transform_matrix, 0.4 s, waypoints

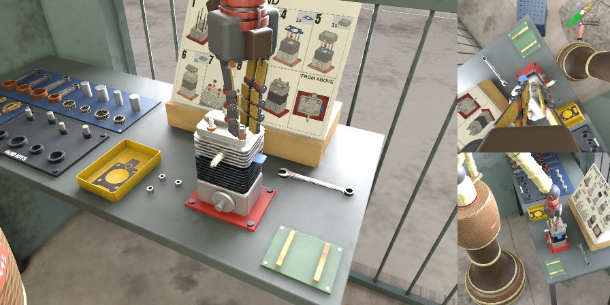R 573 125 226, 0 0 -100, -97 -24 0, 20. Camera 403 -329 542, 24 75 -62, 95 -31 -1
matrix: 0.239 -0.971 0.000 0.573 -0.971 -0.239 -0.003 0.125 0.003 0.000 -1.000 0.226; gripper: 0.020

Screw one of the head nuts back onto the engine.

matrix: 0.943 -0.333 0.002 0.572 -0.333 -0.943 -0.003 0.125 0.003 0.002 -1.000 0.226
